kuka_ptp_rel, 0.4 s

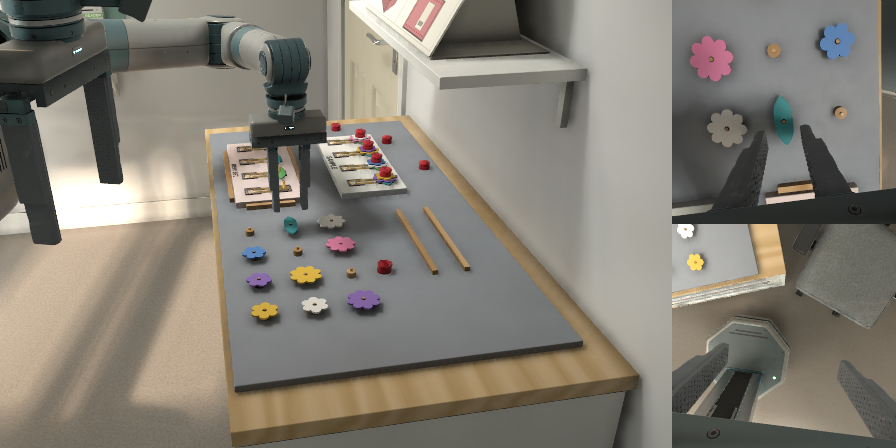R joints 119 46 -83 129 -56 98 -93, 397 -196 311, 0 0 -100, 0 -100 0, 128. L joints 73 61 -72 123 85 -97 -9, 493 327 64, 0 0 -100, -94 -35 0, 39. Torso joints 691. Base. Camera 753 -792 616, -14 88 -46, 99 15 -1

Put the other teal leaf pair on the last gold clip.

R: PTP_REL {A1 -0.04, A2 0.05, A3 -0.01, A4 -0.02, A5 -0.03, A6 0.02, A7 -0.07}
L: PTP_REL {A1 -0.34, A2 -0.72, A3 -0.23, A4 -0.20, A5 -0.55, A6 0.16, A7 0.47}
